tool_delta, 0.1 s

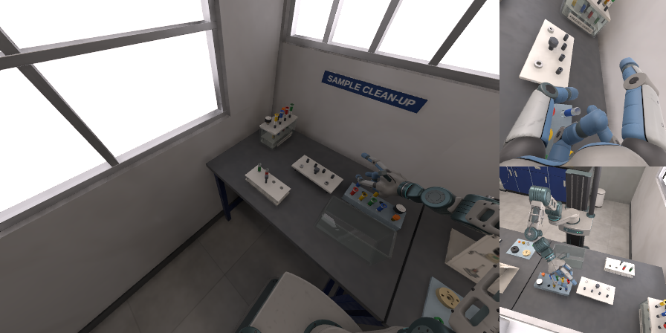R 514 592 456, -23 56 80, 96 0 27, 29, tips 0 -24 157, 94 0 158, 0 24 157, 24 0 98. Base. Camera 733, 0 76 65, 100 0 0

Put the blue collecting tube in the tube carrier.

R490512501500500500499t500499500i499500499m500500500r500500500 B500500500
